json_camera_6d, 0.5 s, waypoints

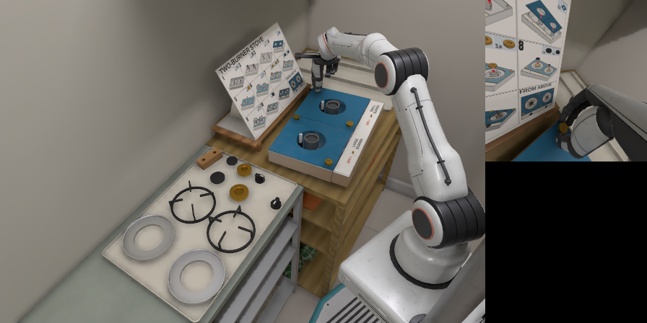R 317 -322 1475, 8 70 71, 10 -71 69, 27, tips 21 42 176, 34 91 178, 9 91 178, -14 57 94, -30 56 84. Base. Camera 942, -8 -70 -71
{"arm": {"position": [0.317, -0.322, 1.475], "rotation": [-0.992, -0.018, 0.127, 0.102, -0.714, 0.693], "gripper": 0.027, "thumb": [0.021, 0.042, 0.176], "index": [0.034, 0.091, 0.178], "middle": [0.009, 0.091, 0.178], "ring": [-0.014, 0.057, 0.094], "little": [-0.030, 0.056, 0.084]}, "base": [0.000, 0.000, 0.000]}

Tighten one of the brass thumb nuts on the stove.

{"arm": {"position": [0.317, -0.328, 1.469], "rotation": [-0.992, -0.017, 0.128, 0.101, -0.713, 0.694], "gripper": 0.027, "thumb": [0.021, 0.043, 0.177], "index": [0.034, 0.092, 0.178], "middle": [0.009, 0.091, 0.178], "ring": [-0.014, 0.056, 0.093], "little": [-0.030, 0.056, 0.084]}, "base": [0.000, -0.001, 0.000]}
